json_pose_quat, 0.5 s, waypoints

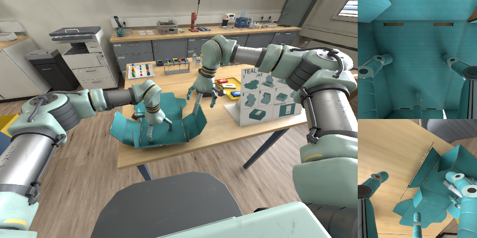R 527 -196 144, -2 15 -99, 5 99 14, 125, tips 0 -71 147, 61 35 147, -61 35 147. L 510 16 17, -1 -1 -100, 89 46 -1, 110, tips 0 63 147, 55 -31 147, -54 -31 147. Base. Head -11 46. Camera 101 -17 512, 68 -13 -72, -19 -98 0
{"right": {"position": [0.527, -0.196, 0.144], "rotation": [0.014, -0.025, -0.997, -0.072], "gripper": 0.125, "thumb": [0.000, -0.071, 0.147], "index": [0.061, 0.035, 0.147], "middle": [-0.061, 0.035, 0.147]}, "left": {"position": [0.510, 0.016, 0.017], "rotation": [0.002, -0.520, -0.854, 0.004], "gripper": 0.110, "thumb": [0.000, 0.063, 0.147], "index": [0.055, -0.031, 0.147], "middle": [-0.054, -0.031, 0.147]}, "base": [0.000, 0.000, 0.000], "head": [-0.195, 0.799]}

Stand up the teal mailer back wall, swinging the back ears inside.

{"right": {"position": [0.557, -0.177, 0.144], "rotation": [0.031, -0.026, -0.998, -0.055], "gripper": 0.111, "thumb": [0.000, -0.065, 0.147], "index": [0.053, 0.031, 0.147], "middle": [-0.053, 0.031, 0.147]}, "left": {"position": [0.509, 0.018, 0.000], "rotation": [0.001, -0.518, -0.855, -0.001], "thumb": [0.000, 0.064, 0.147], "index": [0.050, -0.032, 0.148], "middle": [-0.056, -0.030, 0.147]}}
